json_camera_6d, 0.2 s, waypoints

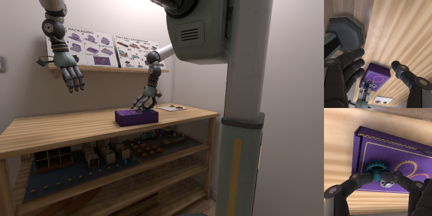R -94 7 978, -22 94 27, -67 5 -74, 12, tips 0 -17 128, 23 99 131, 0 12 131, -23 97 133. L -392 -91 694, 14 94 32, -74 -12 66, 53, tips 0 36 145, 23 -35 147, 0 -35 147, -23 -35 147. Base. Camera 1059, 1 -98 -18
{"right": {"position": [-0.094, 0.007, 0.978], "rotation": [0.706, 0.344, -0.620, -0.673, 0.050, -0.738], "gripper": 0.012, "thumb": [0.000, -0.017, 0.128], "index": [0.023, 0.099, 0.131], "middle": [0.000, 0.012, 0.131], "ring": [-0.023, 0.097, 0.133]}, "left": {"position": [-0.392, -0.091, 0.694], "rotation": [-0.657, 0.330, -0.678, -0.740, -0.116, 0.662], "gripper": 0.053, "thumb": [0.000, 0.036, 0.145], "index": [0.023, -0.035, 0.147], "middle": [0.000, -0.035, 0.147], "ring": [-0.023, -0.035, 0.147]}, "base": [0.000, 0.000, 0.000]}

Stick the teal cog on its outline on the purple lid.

{"right": {"position": [-0.093, 0.011, 0.978], "rotation": [0.712, 0.342, -0.614, -0.666, 0.052, -0.744], "gripper": 0.000, "thumb": [0.000, -0.015, 0.127], "index": [0.023, 0.100, 0.131], "middle": [0.000, 0.010, 0.130], "ring": [-0.023, 0.097, 0.132]}, "left": {"position": [-0.392, -0.091, 0.694], "rotation": [-0.658, 0.328, -0.678, -0.740, -0.116, 0.662], "gripper": 0.054, "thumb": [0.000, 0.036, 0.145], "index": [0.023, -0.035, 0.147], "middle": [0.000, -0.035, 0.147], "ring": [-0.023, -0.035, 0.147]}, "base": [0.000, 0.000, 0.000]}
